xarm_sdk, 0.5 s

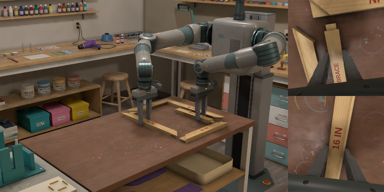R 732 -34 817, 0 0 -100, 100 2 0, 40. L 484 114 820, 0 0 -100, 100 2 0, 33. Base. Camera 1909 1298 1510, -63 -72 -30, -75 66 0
right.set_servo_cartesian([732.1, -33.6, 816.8, -180.0, 0.0, 90.9])
right.set_gripper_position(264)
left.set_servo_cartesian([484.3, 113.8, 820.1, 179.9, 0.1, 91.0])
left.set_gripper_position(221)
base.move(0.0, 0.0, 0.0)

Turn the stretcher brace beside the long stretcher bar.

right.set_servo_cartesian([732.3, -33.4, 816.6, -180.1, 0.0, 90.9])
right.set_gripper_position(196)
left.set_servo_cartesian([484.5, 113.9, 862.2, 179.9, 0.1, 91.0])
left.set_gripper_position(155)
base.move(0.1, 0.0, 0.0)
